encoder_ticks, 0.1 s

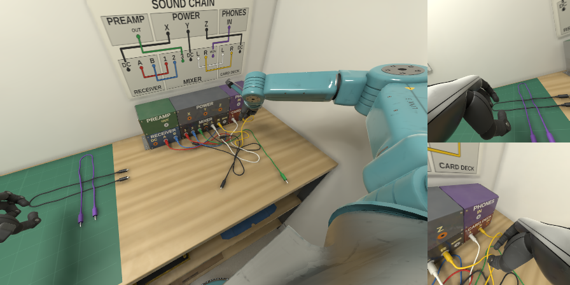R joints 103 70 -105 105 52 -81 131, 539 -450 115, 33 14 -93, 15 -98 -10, 7, tips 16 29 124, 16 59 124, 6 44 74. L joints 31 54 -31 130 17 -69 78, 525 242 119, 38 -28 -88, -90 -32 -29, 12, tips 17 -28 107, 17 -66 108, 6 -44 74. Torso joints 274. Base. Head -33 45. Camera 149 -45 511, 59 -39 -71, -55 -84 0
3225,2840,852,3247,2636,1128,3543,7,16,29,124,16,59,124,6,44,74,2396,2660,1694,3529,2238,1266,2934,12,17,-28,107,17,-66,108,6,-44,74,274,0,0,2048,1672,2560

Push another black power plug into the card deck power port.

3225,2838,852,3278,2631,1122,3508,1,16,35,123,17,55,123,6,44,73,2396,2660,1694,3530,2238,1265,2934,12,17,-28,107,17,-66,108,6,-44,74,274,0,0,2048,1670,2560
